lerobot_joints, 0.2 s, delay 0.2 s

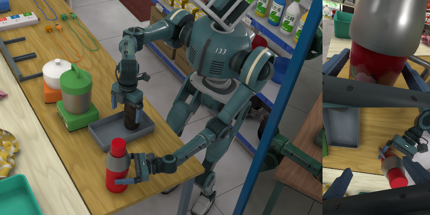R joints 103 3 -83 43 93 -104 39, 584 -46 302, 0 0 -100, -4 100 0, 104. L joints 33 -9 -1 60 71 -38 101, 682 4 92, 73 -68 -9, -68 -73 0, 104. Torso joints 367. Base. Camera 1464 684 1384, -62 -41 -67, -62 78 10
{"right_j1.pos": 102.8, "right_j2.pos": 2.6, "right_j3.pos": -82.8, "right_j4.pos": 42.8, "right_j5.pos": 93.1, "right_j6.pos": -104.5, "right_j7.pos": 39.0, "right_grip.pos": 94, "left_j1.pos": 32.6, "left_j2.pos": -9.4, "left_j3.pos": -1.3, "left_j4.pos": 59.7, "left_j5.pos": 71.1, "left_j6.pos": -37.9, "left_j7.pos": 101.3, "left_grip.pos": 95, "t1.pos": 367.2, "forward.pos": 0.0, "left.pos": 0.0, "turn_left.pos": 0.0}

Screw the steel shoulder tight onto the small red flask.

{"right_j1.pos": 102.8, "right_j2.pos": 2.6, "right_j3.pos": -82.8, "right_j4.pos": 42.8, "right_j5.pos": 93.1, "right_j6.pos": -104.5, "right_j7.pos": 39.0, "right_grip.pos": 94, "left_j1.pos": 23.5, "left_j2.pos": -5.7, "left_j3.pos": -1.4, "left_j4.pos": 75.4, "left_j5.pos": 67.6, "left_j6.pos": -42.4, "left_j7.pos": 109.5, "left_grip.pos": 95, "t1.pos": 367.2, "forward.pos": -0.1, "left.pos": 0.1, "turn_left.pos": 0.0}
